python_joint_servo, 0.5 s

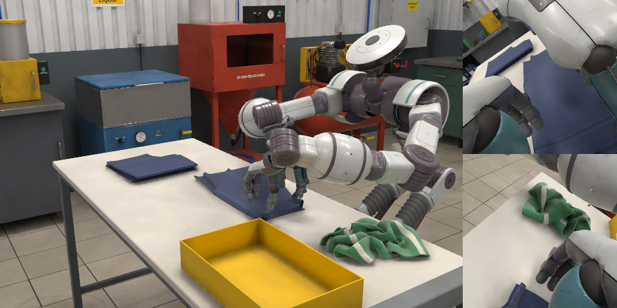R joints 120 8 -70 77 91 -78 -24, 768 219 73, -2 -10 -100, -1 100 -10, 65, tips 22 15 153, 29 100 155, 6 100 155. L joints 114 38 -57 64 109 -89 -65, 889 230 61, -1 -11 -99, 0 99 -11, 64, tips 22 -16 153, 30 -100 154, 6 -100 155. Torso joints 238. Base. Camera 1753 1448 658, -50 -81 -29, -85 53 -1
right.servo_j([2.094, 0.142, -1.216, 1.336, 1.592, -1.364, -0.426])
right.gripper.move(0.065)
right.move_thumb(0.022, 0.015, 0.153)
right.move_index(0.029, 0.100, 0.155)
right.move_middle(0.006, 0.100, 0.155)
left.servo_j([1.983, 0.661, -0.993, 1.115, 1.897, -1.549, -1.128])
left.gripper.move(0.064)
left.move_thumb(0.022, -0.016, 0.153)
left.move_index(0.030, -0.100, 0.154)
left.move_middle(0.006, -0.100, 0.155)
torso.move(0.238)
base.move(0.000, 0.000, 0.000)

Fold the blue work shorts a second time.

right.servo_j([2.050, 0.118, -1.244, 1.318, 1.544, -1.326, -0.438])
right.move_index(0.030, 0.100, 0.155)
left.servo_j([1.951, 0.669, -1.011, 1.125, 1.902, -1.516, -1.154])
left.move_middle(0.006, -0.100, 0.154)
